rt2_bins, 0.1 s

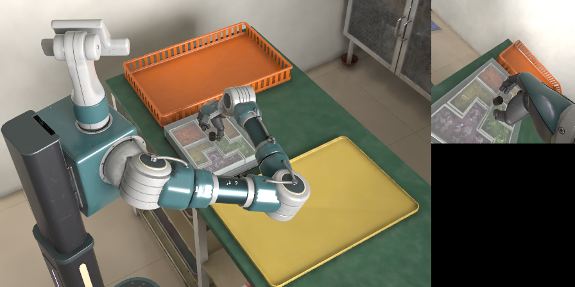R 455 69 86, 1 1 -100, 5 100 1, 46, tips 15 17 124, 23 77 125, 6 77 125, -10 41 64, -22 40 57. Base. Camera -368 -899 1338, 46 53 -72, 74 -67 -2

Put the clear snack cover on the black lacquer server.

0 124 125 141 128 128 128 98 128 128 128 128 128 128 128 128 128 128 128 128 128 128 128 128 128 128
